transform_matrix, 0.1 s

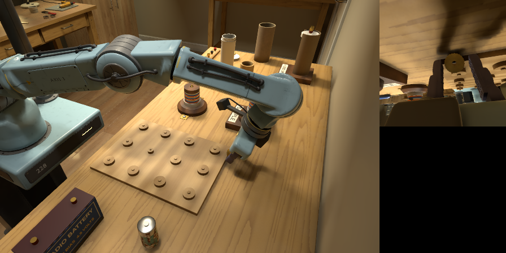R 682 183 23, -39 1 -92, -1 -100 -1, 36. Camera 785 -280 473, -35 69 -63, 90 44 -2
matrix: 0.922 -0.006 -0.388 0.682 -0.003 -1.000 0.009 0.183 -0.388 -0.007 -0.922 0.023; gripper: 0.036

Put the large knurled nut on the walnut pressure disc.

matrix: 0.922 -0.006 -0.387 0.681 -0.002 -1.000 0.009 0.182 -0.387 -0.007 -0.922 0.021
